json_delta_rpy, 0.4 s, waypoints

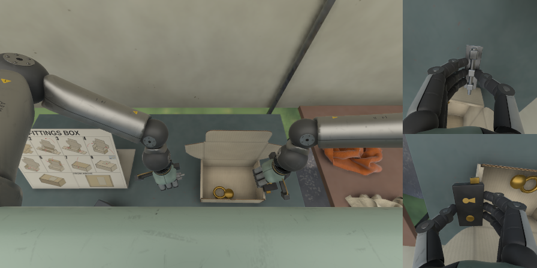R 320 -260 922, 4 -4 -100, -17 98 -5, 47, tips 0 -33 145, 23 32 147, 0 32 147, -23 31 147. L 319 126 916, 3 1 -100, 97 25 3, 12, tips 0 18 145, 23 -12 147, 0 -12 148, -23 -12 147. Base. Head 0 60. Camera 122 -2 1613, 50 0 -87, 0 -100 0

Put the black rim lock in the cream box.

{"right": {"position": {"x": 19.1, "y": 85.2, "z": -3.8}, "rotation": {"roll": 0.3, "pitch": -0.1, "yaw": -10.2}, "grip": 0.25, "thumb": {"thumb_x": 0.0, "thumb_y": 16.1, "thumb_z": -4.0}, "index": {"index_x": 0.0, "index_y": -9.5, "index_z": -1.5}, "middle": {"middle_x": 0.0, "middle_y": -9.7, "middle_z": -2.0}, "ring": {"ring_x": 0.0, "ring_y": -9.7, "ring_z": -2.0}}, "left": {"position": {"x": -0.3, "y": 1.2, "z": 0.5}, "rotation": {"roll": -0.1, "pitch": 0.0, "yaw": 0.0}, "grip": 0.00, "thumb": {"thumb_x": 0.0, "thumb_y": -15.4, "thumb_z": -6.0}, "index": {"index_x": 0.0, "index_y": 9.8, "index_z": -4.1}, "middle": {"middle_x": 0.0, "middle_y": 10.0, "middle_z": -4.1}, "ring": {"ring_x": 0.0, "ring_y": 8.1, "ring_z": -3.3}}, "base": {"forward": -0.1, "left": 0.0, "turn_left": 0.0}}
